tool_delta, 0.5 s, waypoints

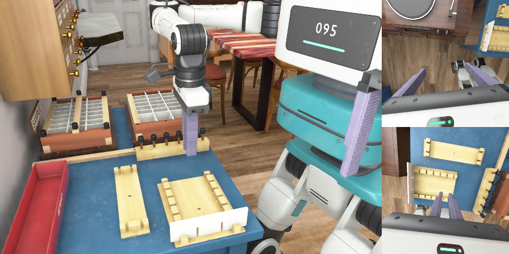R -2 389 627, 0 100 1, -28 -1 96, 18. L 246 234 270, 0 100 0, -49 0 87, 128. Base. Camera 1263, 0 47 88, 100 0 0

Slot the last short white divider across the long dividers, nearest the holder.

R500362513501500500500 L500500500500500500500 B500500500
